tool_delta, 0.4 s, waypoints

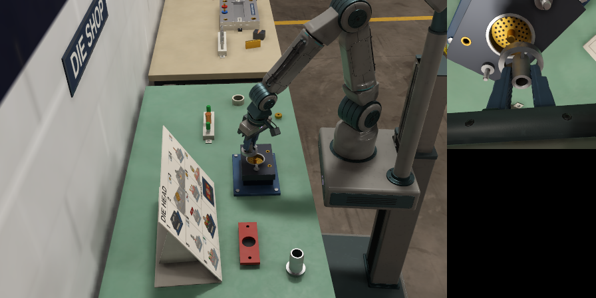R 60 1021 1328, -18 97 17, -72 -1 -69, 21. Base. Camera 1155, -2 62 79, 100 3 0

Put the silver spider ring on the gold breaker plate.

R521490507501500503479 B500500500
